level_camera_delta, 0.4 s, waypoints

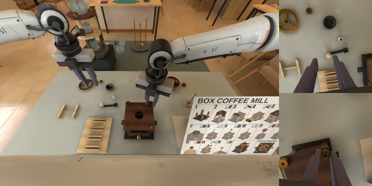R 54 412 238, 0 100 1, 93 0 -37, 24. L -234 360 318, 0 100 0, 100 0 -1, 38. Base. Head 0 54. Camera 539, 0 81 58, 100 0 0

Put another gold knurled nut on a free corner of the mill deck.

R500501500500599500476 L500500500 B500500500
